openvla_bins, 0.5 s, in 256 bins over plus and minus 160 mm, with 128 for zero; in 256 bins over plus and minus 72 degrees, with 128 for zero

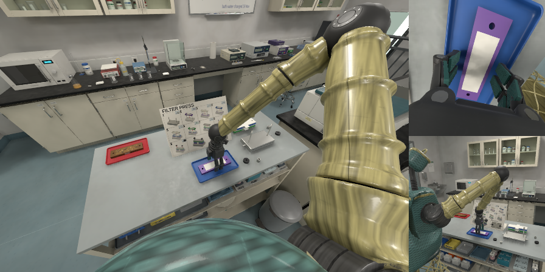R 61 153 783, 0 72 69, 41 63 -66, 76. Base. Head -14 44. Camera 687, 0 -72 -70

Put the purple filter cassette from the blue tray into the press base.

128 131 131 128 128 128 172 128 128 128 128 128
